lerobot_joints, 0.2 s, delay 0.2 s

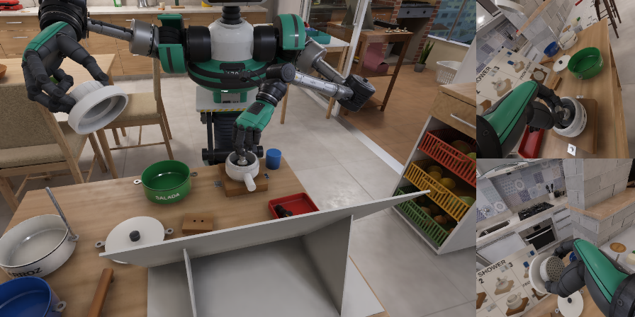R joints 144 64 -118 96 86 -47 92, 638 -277 345, 46 62 -64, 80 -60 -1, 50, tips 13 14 124, 24 79 125, 7 80 125, -10 43 56, -22 42 51. L joints 69 40 -59 123 54 -71 28, 462 -3 107, 11 -9 -99, -69 71 -14, 5, tips 17 -35 125, 24 -58 126, 6 -54 125, -10 -43 56, -22 -42 51. Torso joints 227. Base. Camera 1049 -90 508, -80 10 -59, 11 99 2
{"right_j1.pos": 144.1, "right_j2.pos": 64.1, "right_j3.pos": -118.4, "right_j4.pos": 95.9, "right_j5.pos": 86.2, "right_j6.pos": -46.8, "right_j7.pos": 91.7, "right_grip.pos": 52, "right_thumb_x.pos": 13.4, "right_thumb_y.pos": 13.9, "right_thumb_z.pos": 124.1, "right_index_x.pos": 23.6, "right_index_y.pos": 78.6, "right_index_z.pos": 125.2, "right_middle_x.pos": 7.0, "right_middle_y.pos": 79.7, "right_middle_z.pos": 125.1, "right_ring_x.pos": -10.4, "right_ring_y.pos": 42.8, "right_ring_z.pos": 56.0, "right_little_x.pos": -22.0, "right_little_y.pos": 42.2, "right_little_z.pos": 51.2, "left_j1.pos": 68.5, "left_j2.pos": 40.0, "left_j3.pos": -59.2, "left_j4.pos": 122.8, "left_j5.pos": 54.4, "left_j6.pos": -70.7, "left_j7.pos": 28.2, "left_grip.pos": 6, "left_thumb_x.pos": 17.3, "left_thumb_y.pos": -35.5, "left_thumb_z.pos": 124.6, "left_index_x.pos": 24.5, "left_index_y.pos": -57.8, "left_index_z.pos": 126.3, "left_middle_x.pos": 6.2, "left_middle_y.pos": -54.1, "left_middle_z.pos": 124.7, "left_ring_x.pos": -9.8, "left_ring_y.pos": -43.1, "left_ring_z.pos": 56.0, "left_little_x.pos": -22.0, "left_little_y.pos": -41.6, "left_little_z.pos": 50.5, "t1.pos": 227.0, "forward.pos": 0.0, "left.pos": 0.0, "turn_left.pos": 0.0}

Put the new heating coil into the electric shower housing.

{"right_j1.pos": 144.1, "right_j2.pos": 64.2, "right_j3.pos": -118.4, "right_j4.pos": 96.0, "right_j5.pos": 86.2, "right_j6.pos": -46.8, "right_j7.pos": 91.8, "right_grip.pos": 37, "right_thumb_x.pos": 16.1, "right_thumb_y.pos": 40.4, "right_thumb_z.pos": 118.7, "right_index_x.pos": 22.6, "right_index_y.pos": 66.6, "right_index_z.pos": 123.2, "right_middle_x.pos": 6.4, "right_middle_y.pos": 66.6, "right_middle_z.pos": 122.1, "right_ring_x.pos": -10.5, "right_ring_y.pos": 42.5, "right_ring_z.pos": 56.1, "right_little_x.pos": -21.3, "right_little_y.pos": 41.3, "right_little_z.pos": 51.8, "left_j1.pos": 68.3, "left_j2.pos": 39.0, "left_j3.pos": -59.6, "left_j4.pos": 124.2, "left_j5.pos": 49.6, "left_j6.pos": -73.8, "left_j7.pos": 35.3, "left_grip.pos": 0, "left_thumb_x.pos": 18.0, "left_thumb_y.pos": -47.4, "left_thumb_z.pos": 120.8, "left_index_x.pos": 22.4, "left_index_y.pos": -48.1, "left_index_z.pos": 122.8, "left_middle_x.pos": 6.1, "left_middle_y.pos": -51.8, "left_middle_z.pos": 123.5, "left_ring_x.pos": -10.0, "left_ring_y.pos": -42.9, "left_ring_z.pos": 55.9, "left_little_x.pos": -21.5, "left_little_y.pos": -41.6, "left_little_z.pos": 50.9, "t1.pos": 227.0, "forward.pos": 0.0, "left.pos": 0.1, "turn_left.pos": 0.0}
